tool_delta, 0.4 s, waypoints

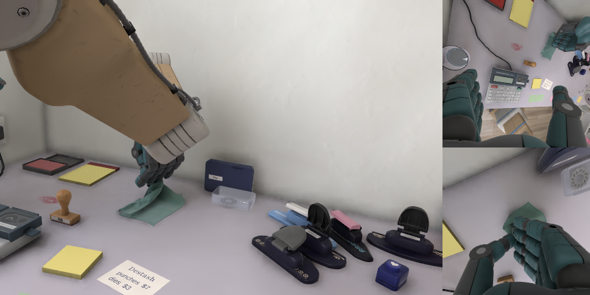R -153 353 891, 0 100 0, 76 0 -65, 0, tips 0 -12 180, 43 5 183, 14 5 183, -14 5 183, -43 5 183. L -528 156 736, 42 90 4, 91 -42 -2, 156, tips 0 97 180, 43 -93 183, 14 -93 183, -14 -93 183, -43 -93 183. Camera 426, 2 29 96, 100 -7 0

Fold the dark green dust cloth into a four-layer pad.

R506509500500499469500t500528485i500488495m500488495r500488495l500488495 L500500500
